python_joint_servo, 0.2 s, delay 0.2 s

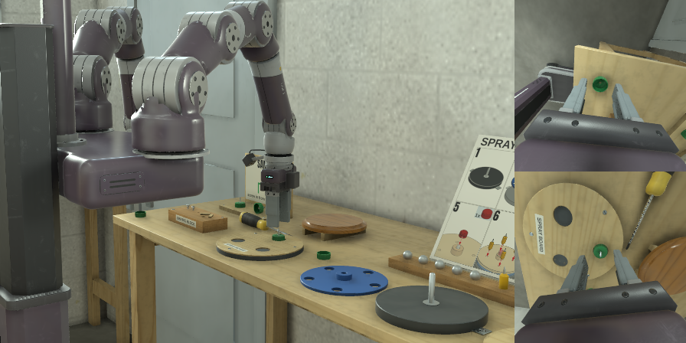R joints -29 57 10 83 0 30 92, 467 35 61, 0 0 -100, 90 44 0, 48. L joints 46 49 23 91 1 18 -137, 334 476 35, 0 -1 -100, 100 1 0, 48. Torso joints 821. Base. Camera -526 -1237 447, 58 80 -17, 81 -59 1
right.servo_j([-0.501, 0.999, 0.167, 1.441, 0.000, 0.529, 1.611])
right.gripper.move(0.048)
left.servo_j([0.811, 0.847, 0.395, 1.592, 0.011, 0.315, -2.383])
left.gripper.move(0.048)
torso.move(0.821)
base.move(0.000, 0.000, 0.000)

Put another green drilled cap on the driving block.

right.servo_j([-0.500, 0.858, 0.140, 1.504, 0.001, 0.637, 1.610])
left.servo_j([0.809, 0.892, 0.403, 1.560, 0.010, 0.292, -2.381])
